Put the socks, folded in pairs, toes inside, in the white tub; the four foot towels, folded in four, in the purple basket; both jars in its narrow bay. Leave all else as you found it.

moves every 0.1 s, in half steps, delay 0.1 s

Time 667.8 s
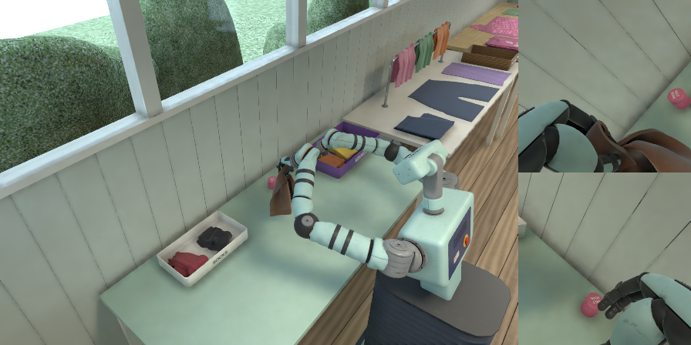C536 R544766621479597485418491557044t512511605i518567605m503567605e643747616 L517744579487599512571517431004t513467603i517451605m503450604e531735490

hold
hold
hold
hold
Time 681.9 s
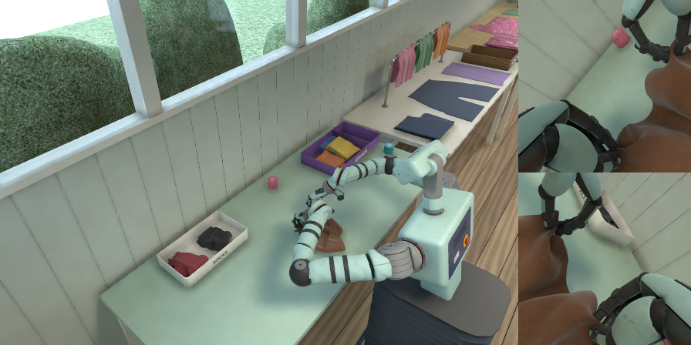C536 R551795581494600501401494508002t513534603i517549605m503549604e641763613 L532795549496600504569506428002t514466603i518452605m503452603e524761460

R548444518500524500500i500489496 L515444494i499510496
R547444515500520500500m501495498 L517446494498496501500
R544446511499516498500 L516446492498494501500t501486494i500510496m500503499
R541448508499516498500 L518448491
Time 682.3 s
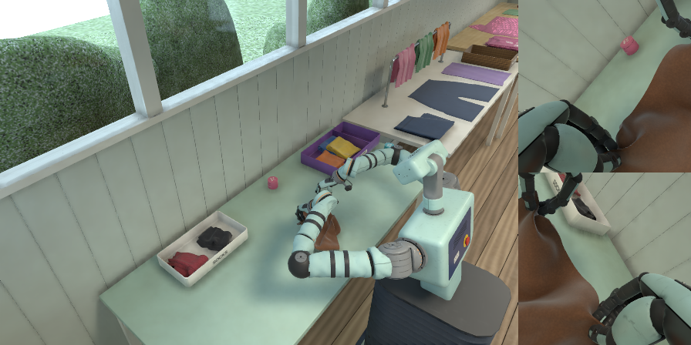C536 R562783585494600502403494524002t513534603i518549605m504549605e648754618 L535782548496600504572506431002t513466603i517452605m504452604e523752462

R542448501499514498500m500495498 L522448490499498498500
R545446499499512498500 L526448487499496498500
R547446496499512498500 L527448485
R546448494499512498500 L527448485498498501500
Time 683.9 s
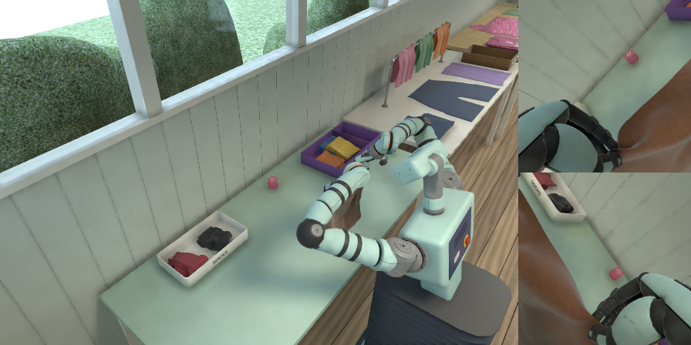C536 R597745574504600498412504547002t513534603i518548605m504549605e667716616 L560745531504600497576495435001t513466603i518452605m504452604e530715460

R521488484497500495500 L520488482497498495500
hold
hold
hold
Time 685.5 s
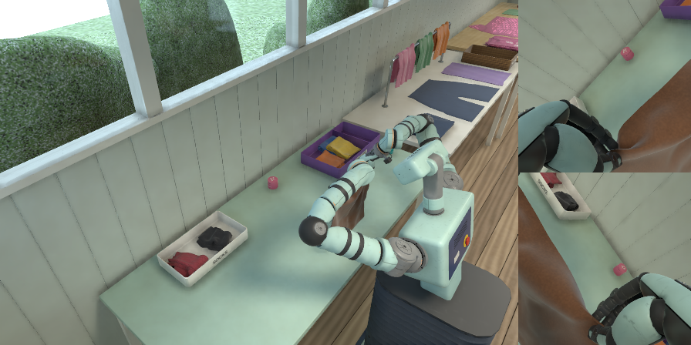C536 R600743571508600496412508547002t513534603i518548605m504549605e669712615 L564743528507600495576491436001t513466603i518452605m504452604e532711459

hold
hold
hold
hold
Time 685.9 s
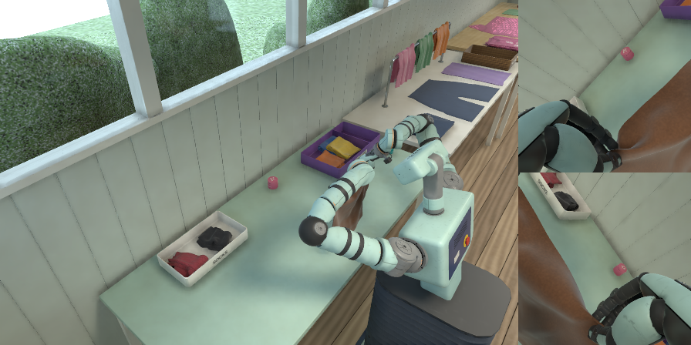C536 R600743571508600496412508547002t513534603i518548605m504549605e669712615 L564743528507600495576491436001t513466603i518452605m504452604e532711459

hold
hold
hold
hold
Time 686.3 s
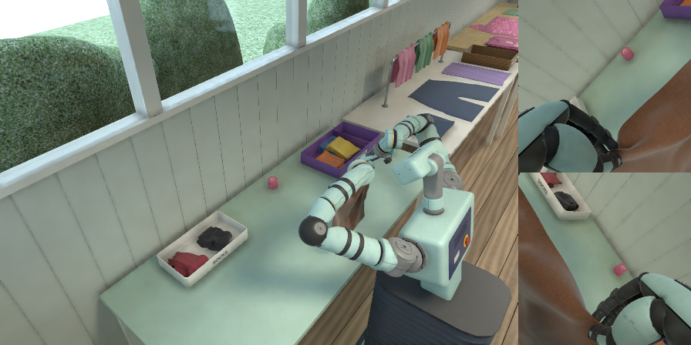C536 R600743571508600496412508547002t513534603i518548605m504549605e669712615 L564743528507600495576491436001t513466603i518452605m504452604e532711459

hold
hold
hold
hold
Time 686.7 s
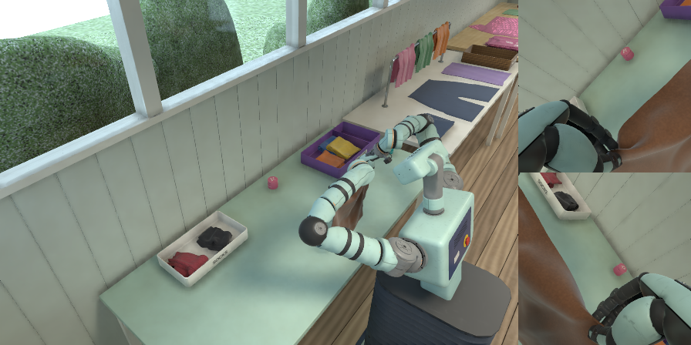C536 R600743571508600496412508547002t513534603i518548605m504549605e669712615 L564743528507600495576491436001t513466603i518452605m504452604e532711459

hold
hold
hold
hold
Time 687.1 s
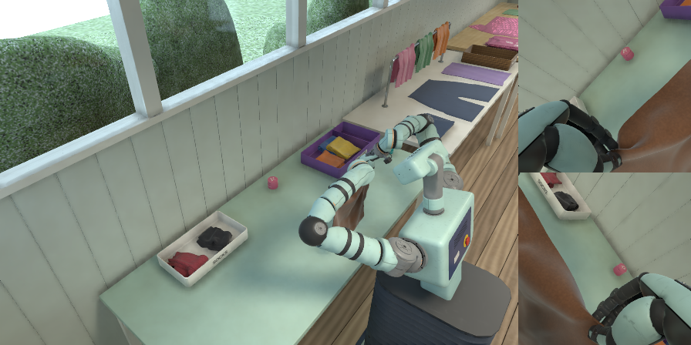C536 R600743571508600496412508547002t513534603i518548605m504549605e669712615 L564743528507600495576491436001t513466603i518452605m504452604e532711459

hold
hold
hold
hold
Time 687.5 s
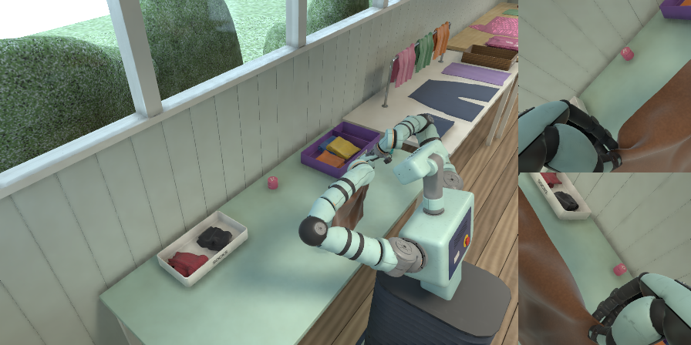C536 R600743571508600496412508547002t513534603i518548605m504549605e669712615 L564743528507600495576491436001t513466603i518452605m504452604e532711459

hold
hold
hold
hold
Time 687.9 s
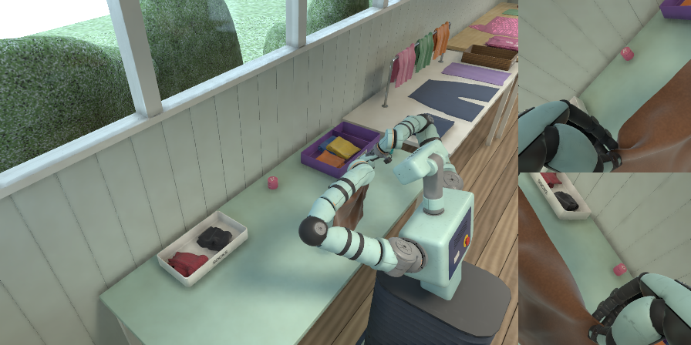C536 R600743571508600496412508547002t513534603i518548605m504549605e669712615 L564743528507600495576491436001t513466603i518452605m504452604e532711459

hold
hold
hold
hold
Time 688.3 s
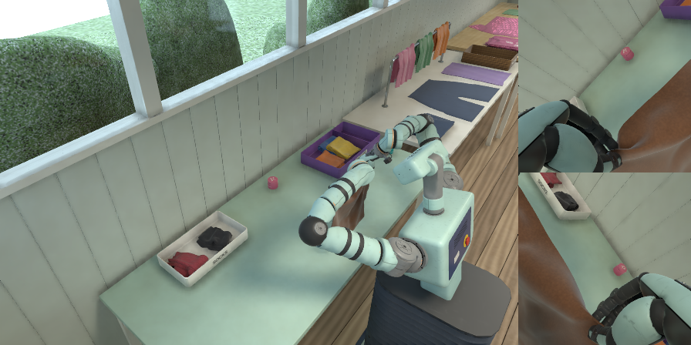C536 R600743571508600496412508547002t513534603i518548605m504549605e669712615 L564743528507600495576491436001t513466603i518452605m504452604e532711459

hold
hold
hold
hold
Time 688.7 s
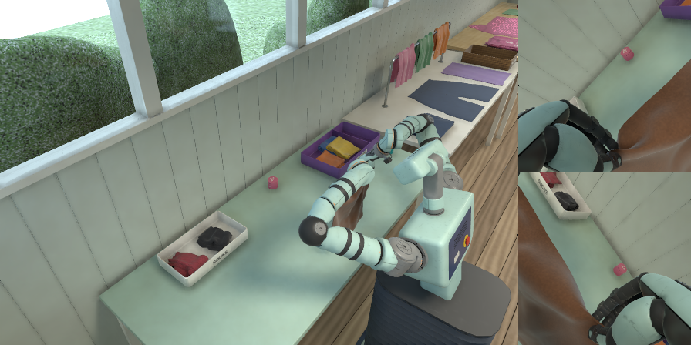C536 R600743571508600496412508547002t513534603i518548605m504549605e669712615 L564743528507600495576491436001t513466603i518452605m504452604e532711459

hold
hold
hold
hold
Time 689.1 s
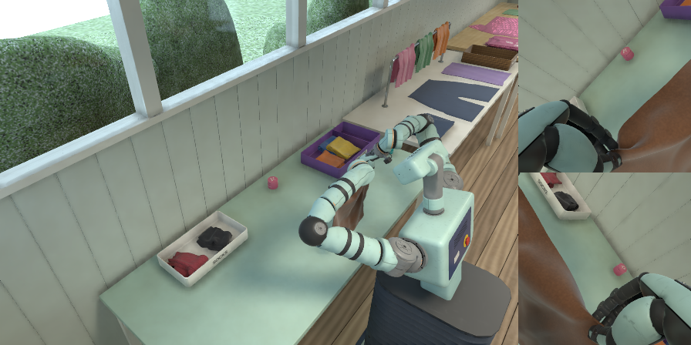C536 R600743571508600496412508547002t513534603i518548605m504549605e669712615 L564743528507600495576491436001t513466603i518452605m504452604e532711459

hold
hold
hold
hold
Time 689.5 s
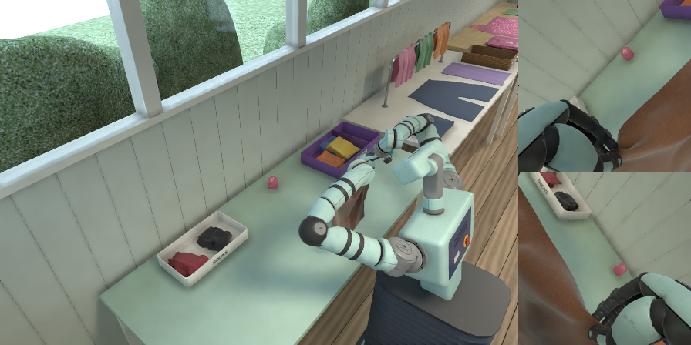C536 R600743571508600496412508547002t513534603i518548605m504549605e669712615 L564743528507600495576491436001t513466603i518452605m504452604e532711459

hold
hold
hold
hold
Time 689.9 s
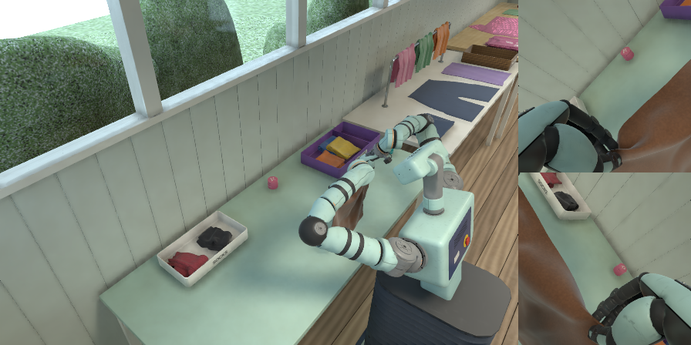C536 R600743571508600496412508547002t513534603i518548605m504549605e669712615 L564743528507600495576491436001t513466603i518452605m504452604e532711459

hold
hold
hold
hold
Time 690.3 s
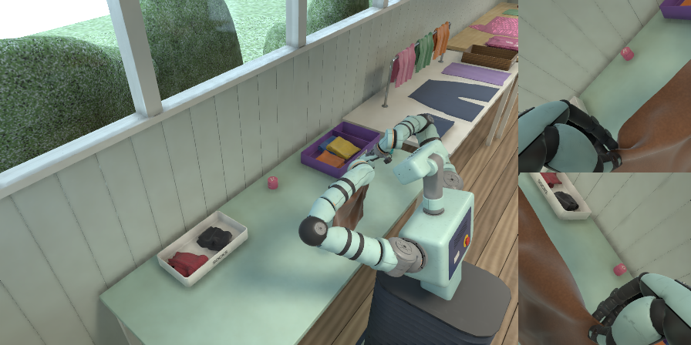C536 R600743571508600496412508547002t513534603i518548605m504549605e669712615 L564743528507600495576491436001t513466603i518452605m504452604e532711459

hold
hold
hold
hold
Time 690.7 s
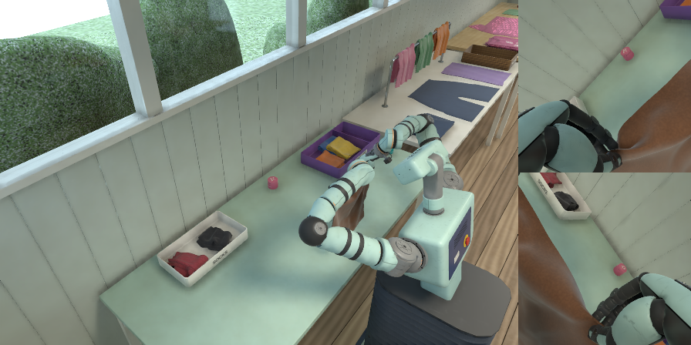C536 R600743571508600496412508547002t513534603i518548605m504549605e669712615 L564743528507600495576491436001t513466603i518452605m504452604e532711459

hold
hold
hold
hold
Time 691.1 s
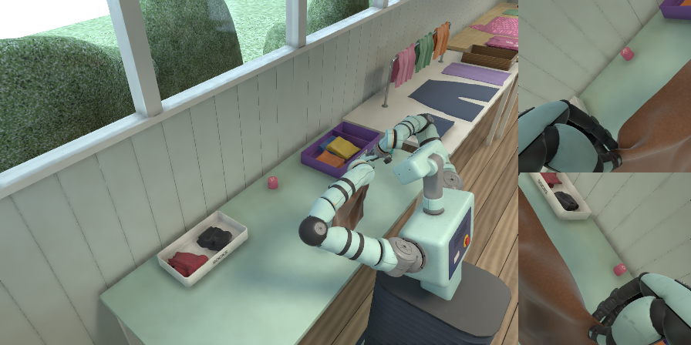C536 R600743571508600496412508547002t513534603i518548605m504549605e669712615 L564743528507600495576491436001t513466603i518452605m504452604e532711459

hold
hold
hold
hold
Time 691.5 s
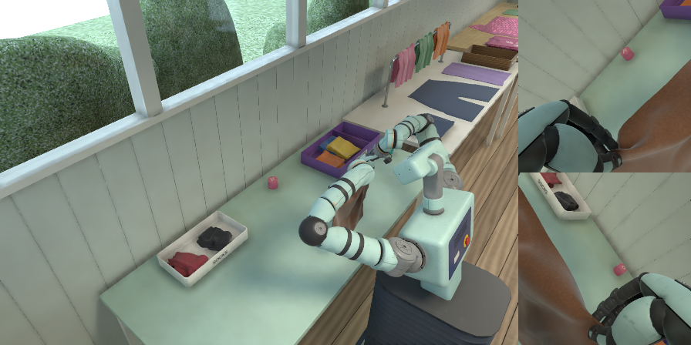C536 R600743571508600496412508547002t513534603i518548605m504549605e669712615 L564743528507600495576491436001t513466603i518452605m504452604e532711459

hold
hold
R521496484497500497500 L518498483497500497500
R538494471496500493500 L536494470495500495500
R539496469496500493500 L539494467495500495500
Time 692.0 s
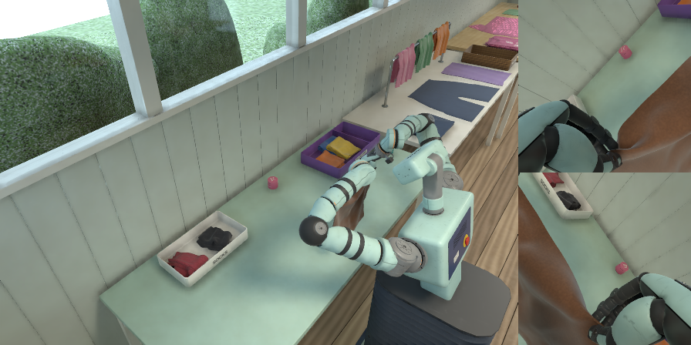C536 R603742569509599495412511547002t513534603i518548605m504549605e669711615 L566742526509599493576489436001t513466603i518452605m504452604e532710458

R533498475497500495500 L532498473495502495500
R520498482498500494500 L520498482497500495500
R512500489 L512500489497500497500
R507506494 L507506494
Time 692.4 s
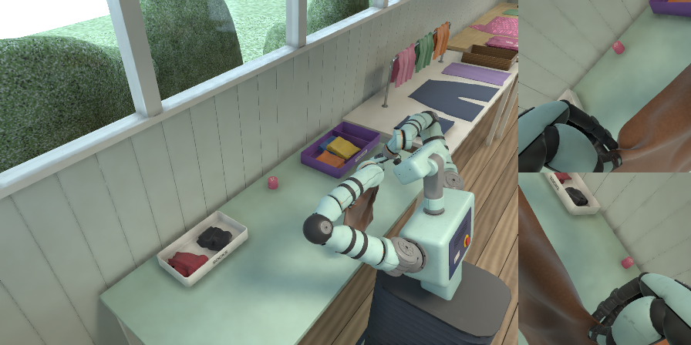C536 R609742564513599493413515547002t513534603i518548605m504549605e672707613 L572742521512599490576485436001t513466603i518452605m504452604e534706456

R504512499 L501512498
R497516505 L495516503
R488520509 L490520509
R481522515501500502500 L483522515502500501500
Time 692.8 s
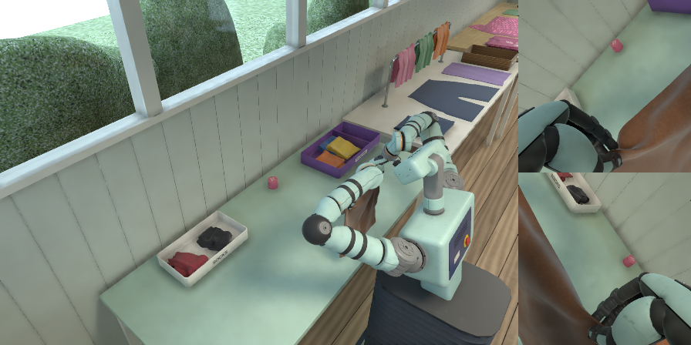C536 R609744565514599493413515547002t513534603i518548605m504549605e672708613 L572744521512599490575484436001t513466603i518452605m504452604e534707457

R476524519 L476524521
R475524521501500504500e485530514 L475524521503500503500e485534514
R473524524503500505500e487532514 L473522522503500503500
R472524526503500505500e488530511 L471522524503500503500
